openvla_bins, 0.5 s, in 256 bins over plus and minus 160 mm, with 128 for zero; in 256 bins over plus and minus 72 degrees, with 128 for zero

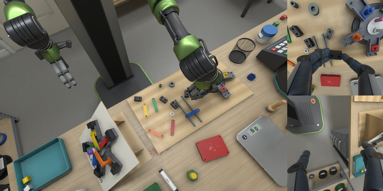R -319 -92 661, 22 63 75, 45 61 -65, 126, tips 0 -75 146, 12 74 147, -12 74 147. L 234 -7 651, 6 43 90, 97 -22 4, 28, tips 0 23 145, 12 -21 147, -12 -22 147. Base. Camera 697, -8 -42 -90

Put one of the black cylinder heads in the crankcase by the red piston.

128 128 128 128 128 128 255 128 128 128 128 128 128 128 128 128 214 114 133 126 117 107 27 128 128 128 128 128 128 128 128 128 128 128 128
